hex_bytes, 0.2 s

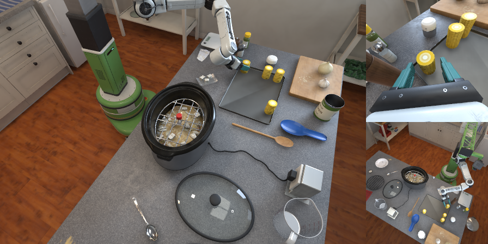R 337 823 985, 75 56 35, 42 0 -91, 66. Base. Camera 886, -2 82 57, 100 3 0

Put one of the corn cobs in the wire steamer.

7B28018F38008008004BD800800800
